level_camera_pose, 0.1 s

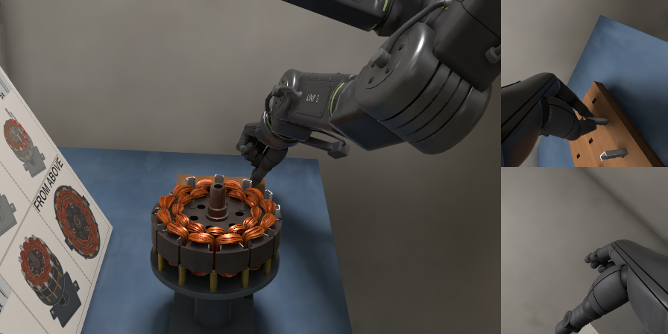R -156 183 997, -63 -12 -77, -77 -5 64, 81, tips 13 -10 103, 18 89 104, 3 90 105, -11 90 102, -24 88 86. L 35 520 961, -38 92 -4, 1 -4 -100, 0, tips 12 -33 104, 14 -44 105, 5 -37 60, -8 -34 54, -18 -33 48. Base. Camera 572, 3 46 89, 100 -6 0
R461546499437488423423495564081t500500500i500500500m500500500r500500500l500500500 L509630490462592496501496400000t500500500i500500500m500500500r500500500l500500500 B500500500

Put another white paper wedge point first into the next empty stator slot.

L509626490462592496501496400000t501491498i501509498m500500497r500500498l500500498
